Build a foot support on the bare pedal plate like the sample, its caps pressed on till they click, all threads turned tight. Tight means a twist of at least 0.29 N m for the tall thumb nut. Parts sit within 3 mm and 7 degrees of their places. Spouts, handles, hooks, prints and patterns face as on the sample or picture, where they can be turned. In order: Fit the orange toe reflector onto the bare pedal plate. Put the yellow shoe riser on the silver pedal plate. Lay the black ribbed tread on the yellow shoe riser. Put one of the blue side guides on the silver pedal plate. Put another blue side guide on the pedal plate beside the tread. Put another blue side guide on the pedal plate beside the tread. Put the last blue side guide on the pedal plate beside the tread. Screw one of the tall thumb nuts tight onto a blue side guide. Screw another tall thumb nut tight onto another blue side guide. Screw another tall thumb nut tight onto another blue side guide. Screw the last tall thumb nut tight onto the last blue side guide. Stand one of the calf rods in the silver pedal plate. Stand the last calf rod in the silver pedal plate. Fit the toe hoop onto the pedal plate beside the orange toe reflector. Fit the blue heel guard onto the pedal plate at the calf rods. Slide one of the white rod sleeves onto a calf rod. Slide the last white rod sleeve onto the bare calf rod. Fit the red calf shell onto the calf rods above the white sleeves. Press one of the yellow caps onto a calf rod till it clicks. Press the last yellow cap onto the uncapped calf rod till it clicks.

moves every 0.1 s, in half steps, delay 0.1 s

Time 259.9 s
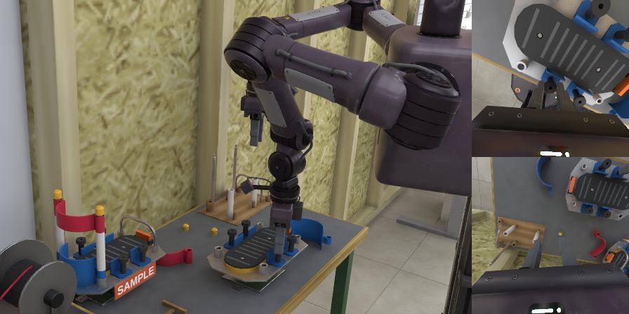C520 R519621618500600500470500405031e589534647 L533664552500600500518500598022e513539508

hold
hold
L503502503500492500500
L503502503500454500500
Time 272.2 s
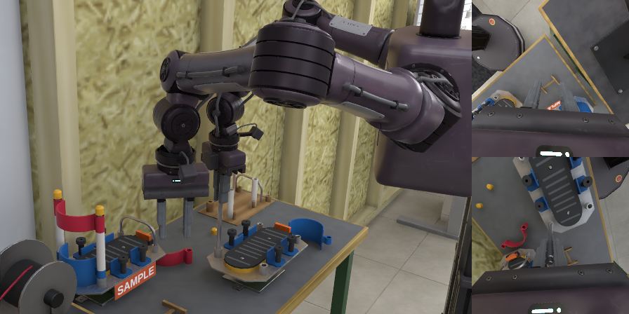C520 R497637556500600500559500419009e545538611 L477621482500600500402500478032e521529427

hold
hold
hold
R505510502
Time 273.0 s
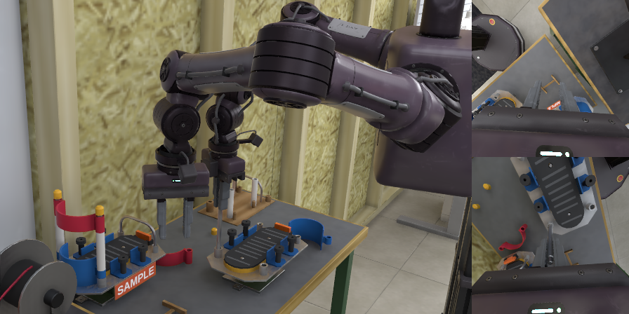C520 R497641557500600500559500419009e544540611 L477621482500600500402500478032e521529427

hold
hold
hold
hold
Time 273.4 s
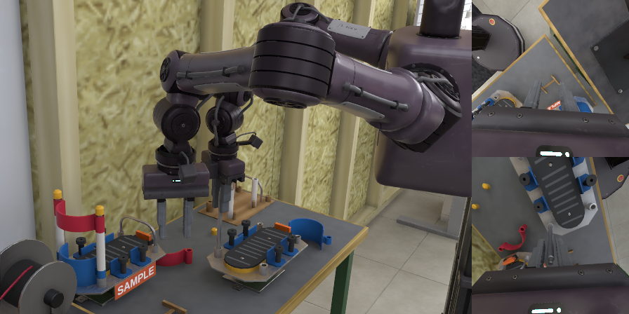C520 R497642557500600500559500419019e544541611 L477621482500600500402500478032e521529427

hold
hold
hold
hold
R504502505
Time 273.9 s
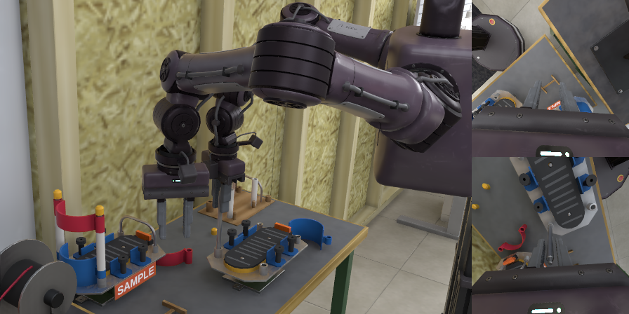C520 R497642557500600500559500419019e544541611 L477621482500600500402500478032e521529427

hold
hold
hold
hold
R505486502
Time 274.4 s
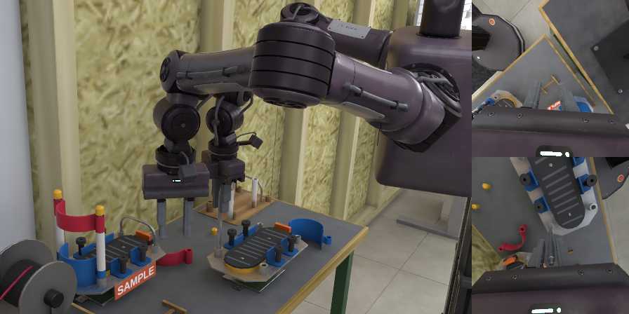C520 R497642557500600500559500419019e544541611 L477621482500600500402500478032e521529427

R505468502e489482470
R503446503
R504430505
R507436517500504500500
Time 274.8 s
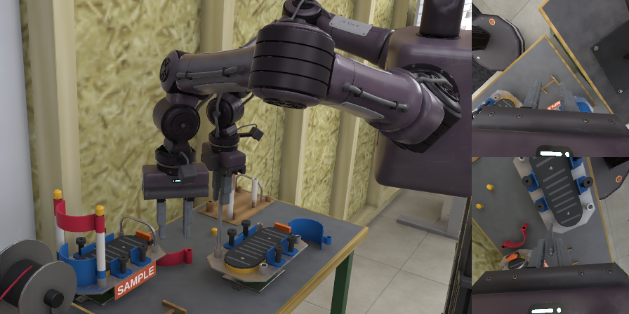C520 R497635557500600500559500419019e545536611 L477621482500600500402500478032e521529427

R508454534500508500517
R510476563499516503500
R512494593497526503500e525502537
R513508612496532506500e534510549
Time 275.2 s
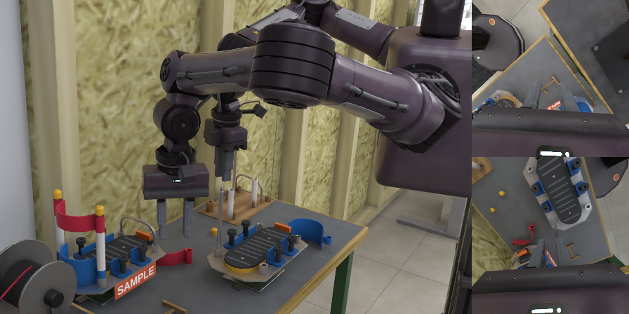C520 R498624564499600500554501416019e551531618 L477621482500600501402500478032e521529427

R514514620496534506500e538514547
R515518622498534505500e538516543
R515518622499534507500e537518536
R515518622499534507500e535518531
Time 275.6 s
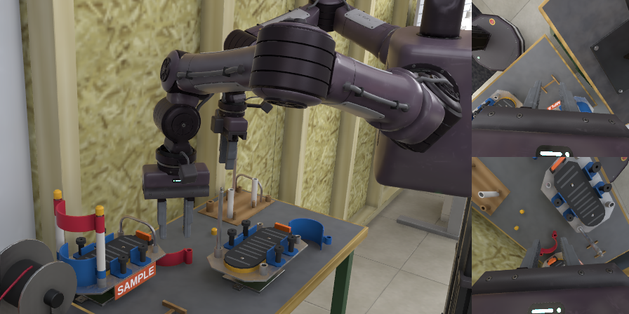C520 R500626589494600498531500405036e565534634 L477621482500600500402500478032e521529427

R513516623499534507500e533518525
R514516624501534508500e528518520
R516518624501534508500e524516516
R513518623501534506500e517512510
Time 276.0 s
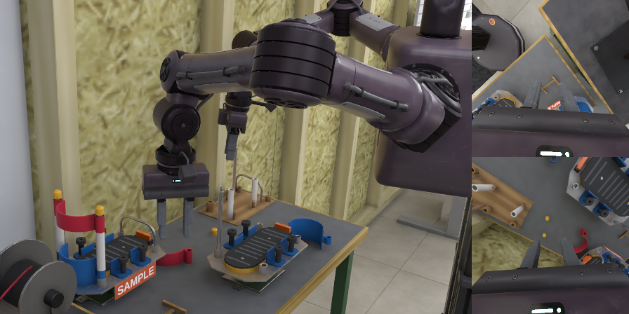C520 R502630616488599499505500400036e579538644 L477621482500600501402500478032e521529426

R514516624501534506500
R514516624503534507500
R516518624503534507500
R516518624503534507500e491510499
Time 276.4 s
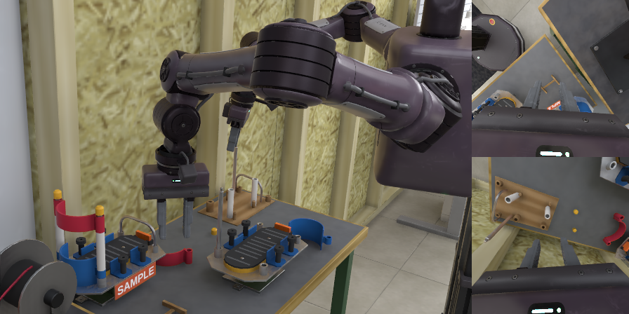C520 R504633643484599503479500402036e589542649 L477621482500600501402500478032e521529426

R514516620503534507500e483506496
R512514610502530506500e473508494
R512512595504526505500e473510494
R510508570504518505500e471504493
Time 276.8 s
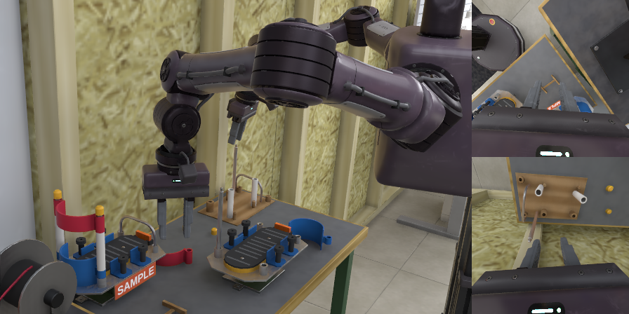C520 R506637669481598509455500411036e591545650 L477621482500600500402500478032e521529426

R507508543502512504500
R504502520
hold
hold
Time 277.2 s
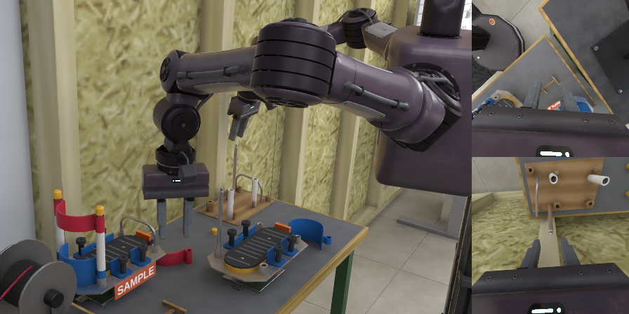C520 R507638680480597513446500416036e591546650 L477621482500600500402500478032e521529426

hold
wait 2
R502502499
hold
hold
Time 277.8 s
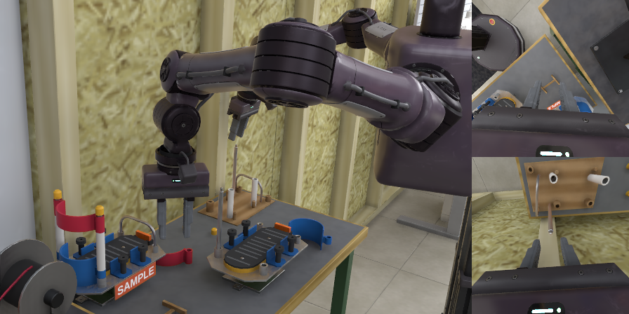C520 R506638679479597513447500415036e591546650 L477621482500600500402500478032e521529426

hold
R504520500
R504542500
R504564500
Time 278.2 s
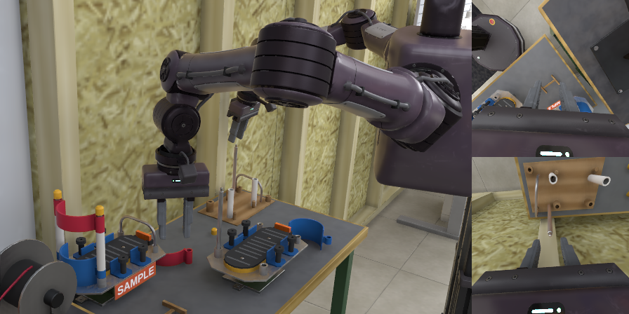C520 R507641679479597513447500415036e590547650 L477621482500600501402500478032e521529426

R503576501
R503564501
R503542501
R503520501
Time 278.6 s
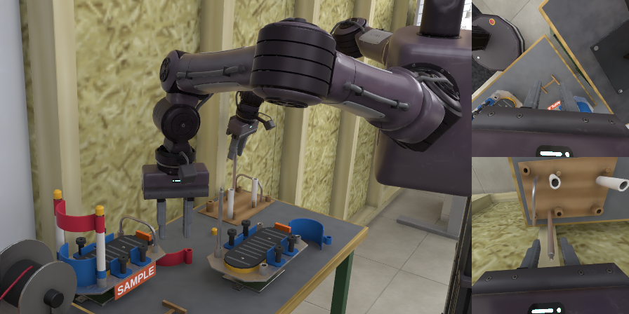C520 R506655679480597513447500415036e586554649 L477621482500600500402500478032e521529426

R504508500
hold
R503502501500500500464
R503500501
hold
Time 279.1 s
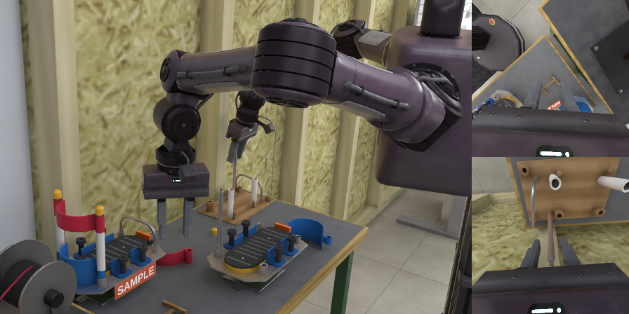C520 R506656679480597513447500415036e586554649 L477621482500600500402500478032e521529426

hold
hold
hold
hold
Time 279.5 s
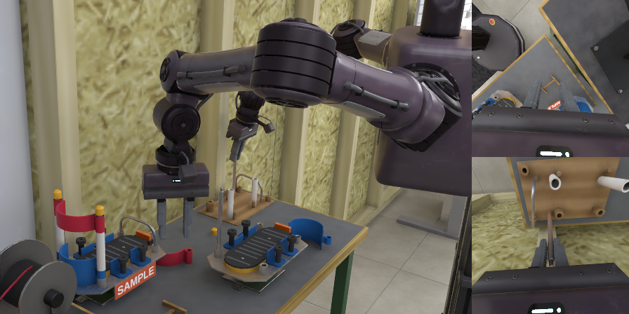C520 R506656679480597513447500415010e586554649 L477621482500600500402500478032e521529426

hold
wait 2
R503488501
R503468501
R503438497e495468498
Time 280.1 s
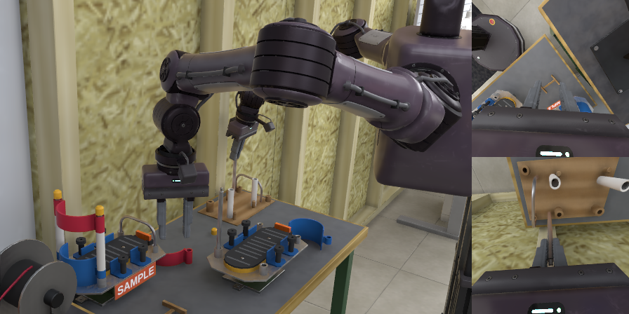C520 R506654679480597513447500415009e587553649 L477621482500600500402500478032e521529426

R504414489500496500500e501456497
R507412466500488500500
R510428437499480498500
R513452408499470498500
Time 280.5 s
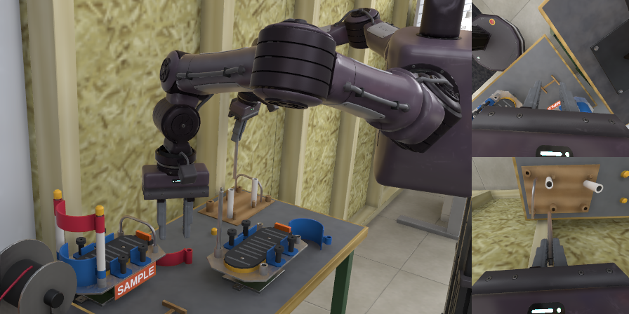C520 R507636673478597512452500412009e593546650 L477621482500600500402500478032e521529426

R513474388500464500500
R515488378500462500500e492486497
R514490376500460500500e481486495
R514492376498460501500e473486494
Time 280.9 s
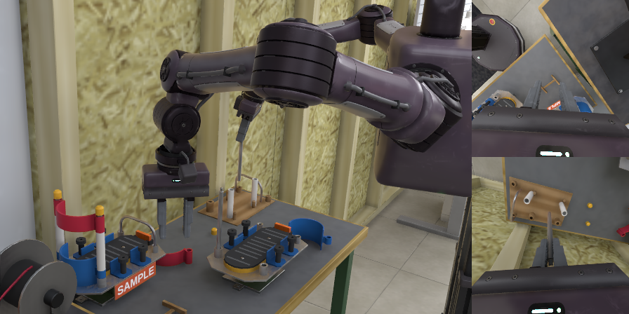C520 R510630648477597506477501403009e600544651 L477621482500600500402500478032e521529426

R514494376497460499500e462484492
R517492377499460498500e450482489
R516490376500460500500e442482488
R514492376498462501500e435478485
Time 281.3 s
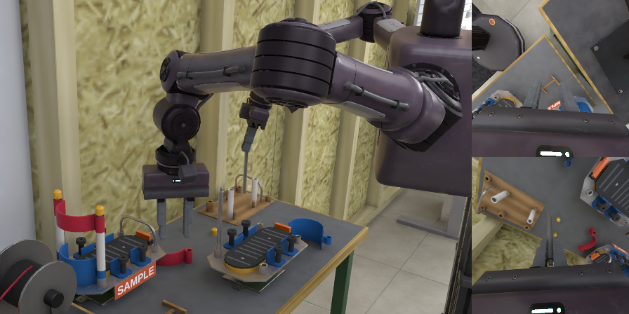C520 R513628620476597499508501400009e599542651 L477621482500600500402500478032e521529426

R515492378497462499500e421474477
R516492380499460498500e415472474
R517490377498460501500e405474462
R516490376498460501500e400472456
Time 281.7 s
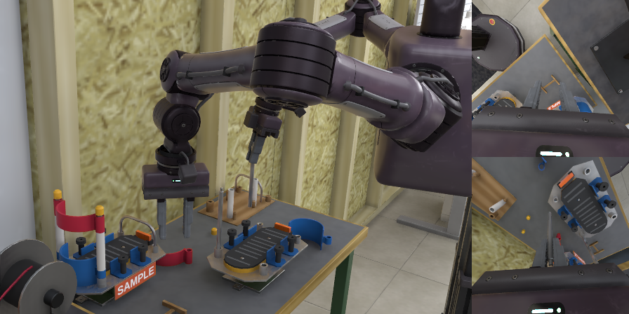C520 R516626593478597492537501407009e590538648 L477621482500600500402500478032e521529427

R517490377498460501500e393476444
R518492379500460500500e392476435
R515492378500460500500e390482427
R516494380498462501500e396482416
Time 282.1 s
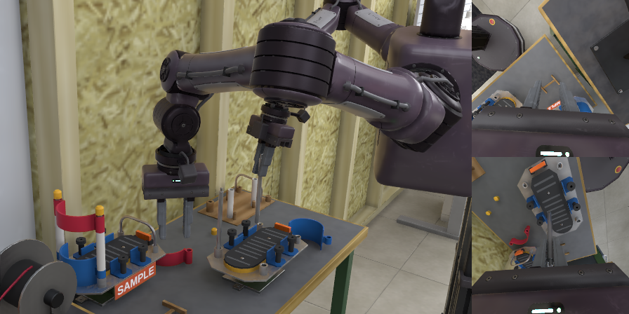C520 R519623565481597486563501423009e574533640 L477621482500600500402500478032e521529427

R516502384497464499500
R514522407500470500500
R512542432498476501500
R508544464498486501500
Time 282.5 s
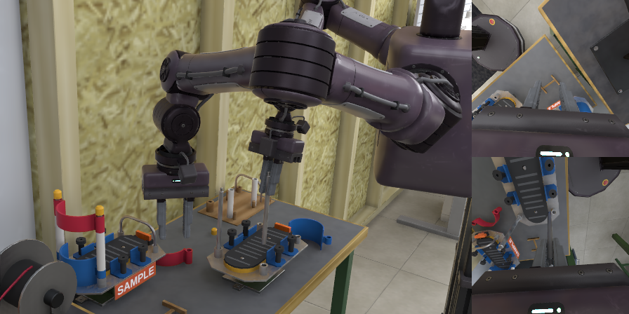C520 R522626541486597481581500441009e557531625 L477621482500600501402500478032e521529427

R504536489
R503522501
hold
hold
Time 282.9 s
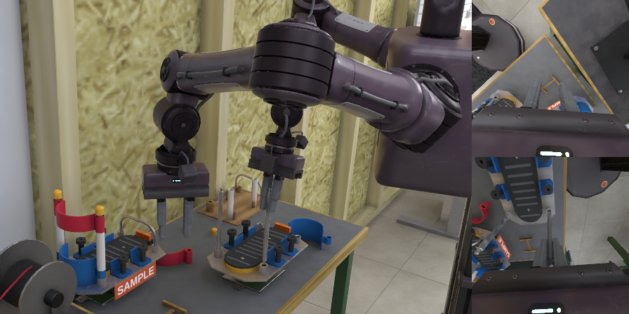C520 R523633538487597480583500444009e552536621 L477621482500600500402500478032e521529427

hold
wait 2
R502500506
hold
hold
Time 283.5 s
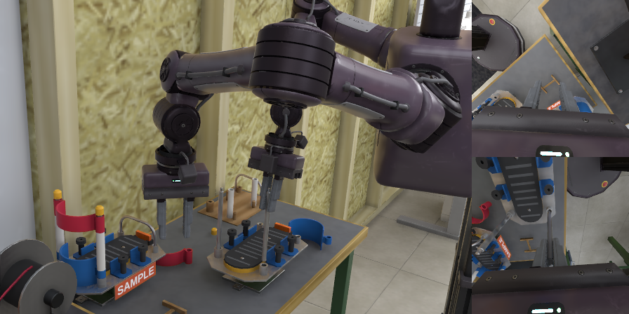C520 R522632538487597480583500444009e552536621 L477621482500600500402500478032e521529427

hold
R503508503
R505516502
R505518502
R503514503
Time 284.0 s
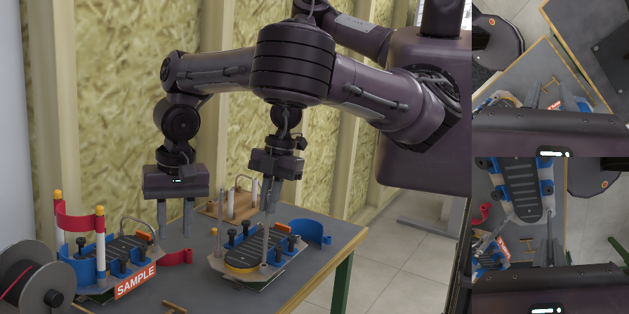C520 R523634538487597480583500444009e551537621 L477621482500600500402500478032e521529427

R503512503e481504476
R503512503e480504474
R503510503
hold
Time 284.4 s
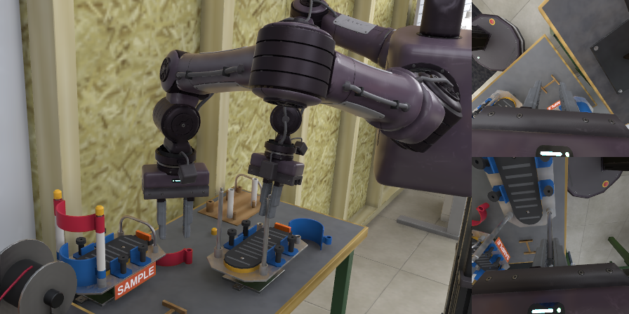C520 R523637538487597480583500444009e551538620 L477621482500600500402500478032e521529427

hold
hold
R503508503
R503518503
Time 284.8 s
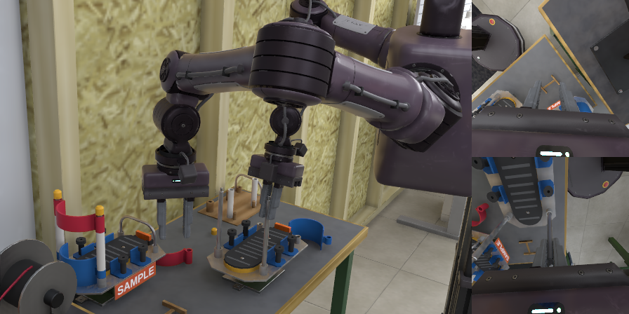C520 R523637538487597480583500444009e550538620 L477621482500600500402500478032e521529427

R503522503
R503518503500500500510
R503510503
hold
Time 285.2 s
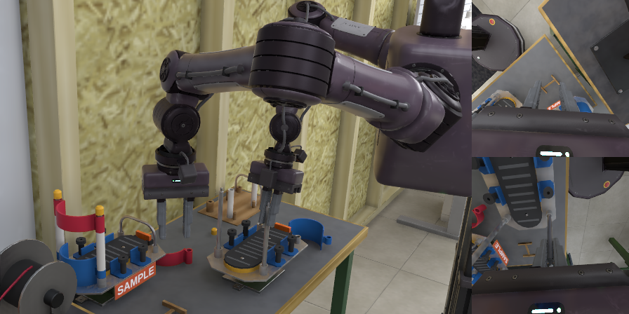C520 R523641538487597480583500444009e550540620 L477621482500600500402500478032e521529427

hold
hold
hold
hold
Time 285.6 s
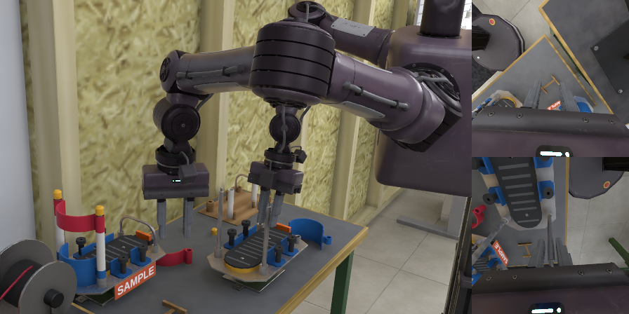C520 R523641538487597480583500444019e549541620 L477621482500600500402500478032e521529427

hold
R503484503
R503466503
R502442504e499464483
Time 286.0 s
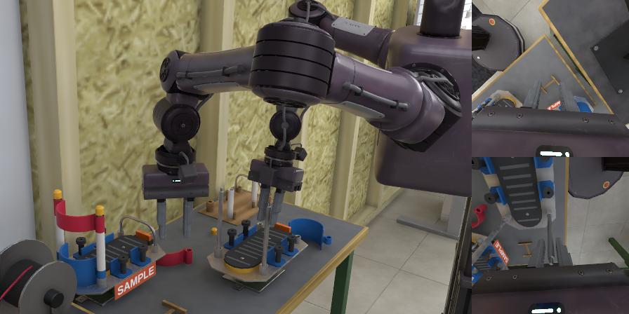C520 R523637538487597480583500444019e550539620 L477621482500600500402500478032e521529427

R503428507
R504440520502504499500
R503464542502508499514
R500492576501516497500
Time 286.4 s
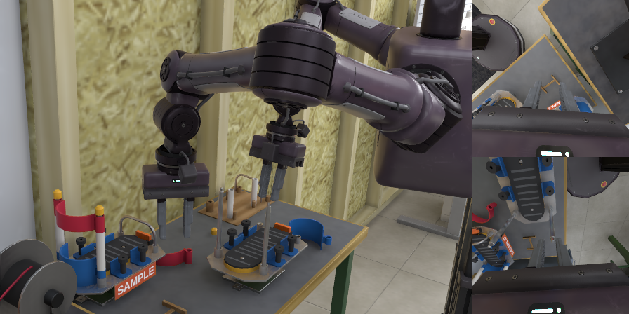C520 R523625541486597481582500443019e554532623 L477621482500600501402500478032e521529427

R500516607503522497500e534508540
R501530624505524496500e539514540
R502536627505526496500e540518537
R503540629505528496500e540522533
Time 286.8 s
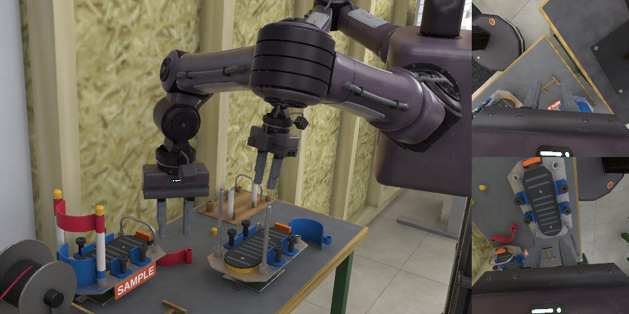C520 R522629564486598485571499430033e567533635 L477621482500600500402500478032e521529427

R501538630505528496500e538520527
R501538630505526496500e529518518
R501538630505526496500
R501538628504528494500
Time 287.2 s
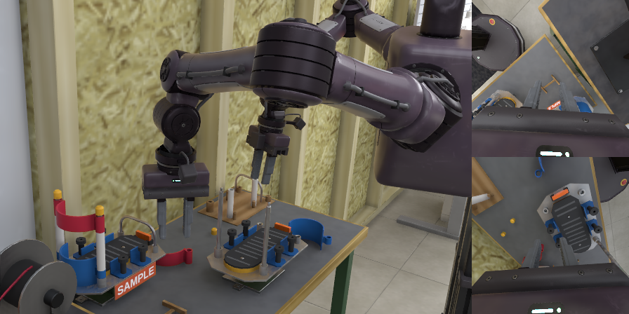C520 R521637592487599491555500417033e582538645 L477621482500600501402500478032e521529427

R502538627504528494500e510530509
R502536627504526494500
R502538627504526494500
R502538627504526494500
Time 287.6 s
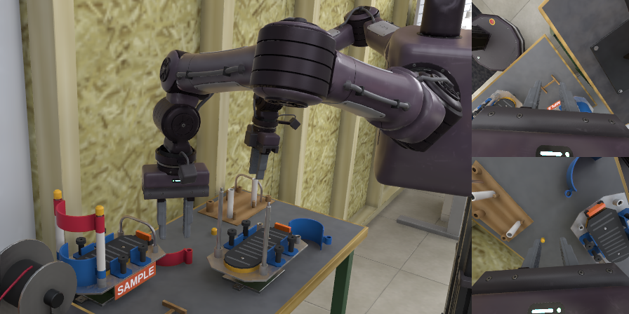C520 R520645620491599496537499407033e592545650 L477621482500600500402500478032e521529427

R502536627502526495500
R502536626502528495500
R502538626502528495500
R502538626502526495500
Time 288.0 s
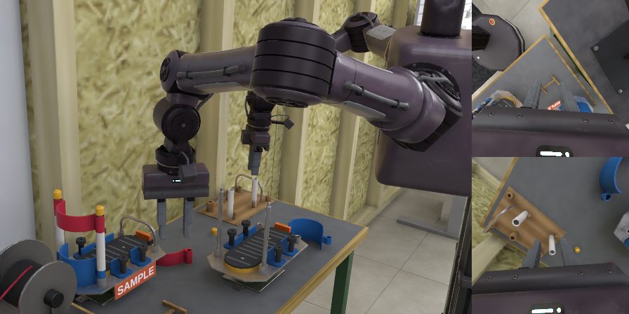C520 R520653647495600498517499401033e593549650 L477621482500600500402500478032e521529426

R503536623502526495500
R501536615503524497500e432538479
R501538600501522497500e427550472
R503534568501516497500
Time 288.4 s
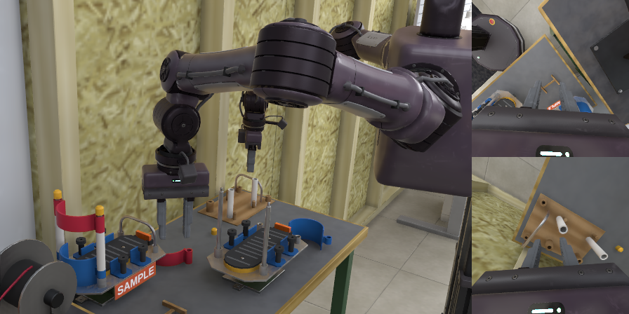C520 R519661673499600500498500400033e584555648 L477621482500600500402500478032e521529426

R502526536501508497500
R503514516
hold
hold
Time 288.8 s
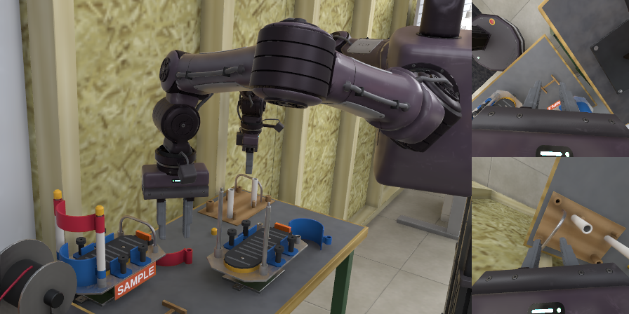C520 R519665681501600500493500400033e576562644 L477621482500600501402500478032e521529426

hold
R503502501
hold
R503504501500506500500
R504504500500514500500
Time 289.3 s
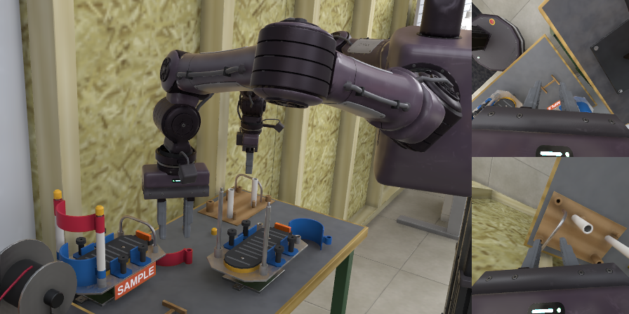C520 R519666681500600500492500400033e576562644 L477621482500600501402500478032e521529426

R504506498501530502500
R504510500501552502500
R506514499498566501500
R504514500498570501500
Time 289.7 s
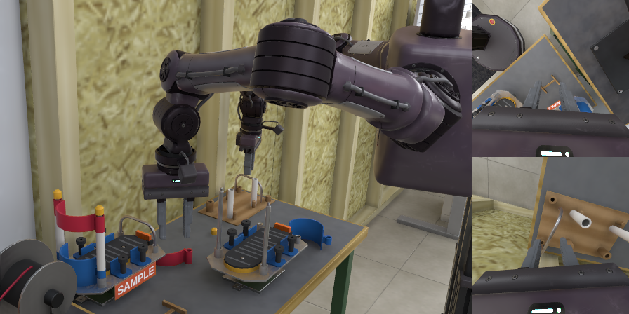C520 R519667681500600500469500405033e577563644 L477621482500600500402500478032e521529426

R504516498500558500500
R504522498500538500500
R502524499500520500500
R504526500500508500500
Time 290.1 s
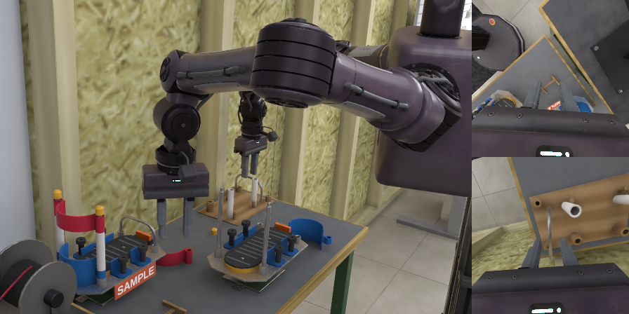C520 R519670680500600500433500426033e576568643 L477621482500600500402500478032e521529426

R504520500501502502467
R504510500
hold
hold
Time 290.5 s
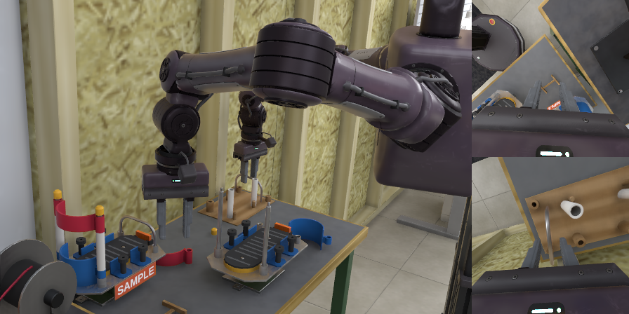C520 R519674681499600500430500429033e575570642 L477621482500600500402500478032e521529426

hold
hold
hold
hold
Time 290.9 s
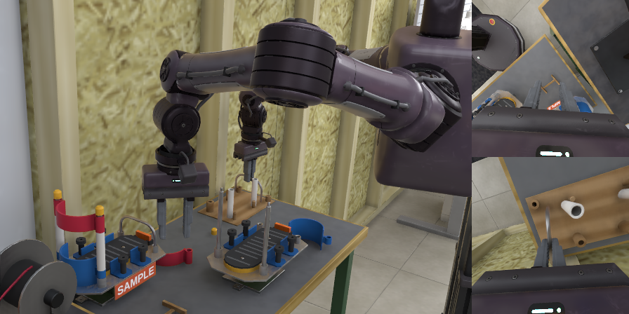C520 R519674681499600500430500429005e575570642 L477621482500600500402500478032e521529426

hold
hold
hold
R504502498
R505502496
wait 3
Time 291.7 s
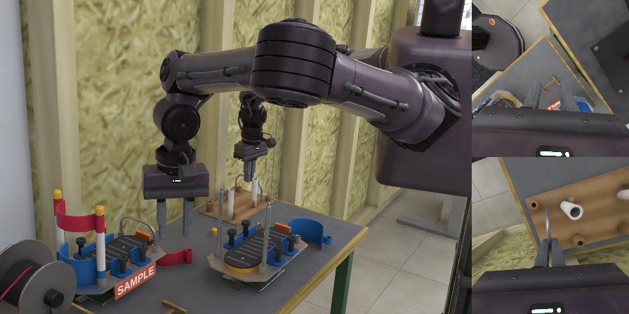C520 R519674680499600500430500429005e576570642 L477621482500600500402500478032e521529426

R504488500
R504470498
R506452498500498500500e496466506
R508446492499492498500e500458504
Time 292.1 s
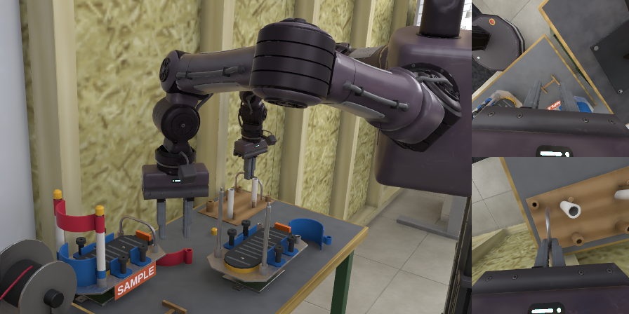C520 R519669680499600500430500429005e579566645 L477621482500600500402500478032e521529426

R507450475500474500500e512466512
R511462454500454500500e521468513
R513472434500432500500
R515482418500416500500
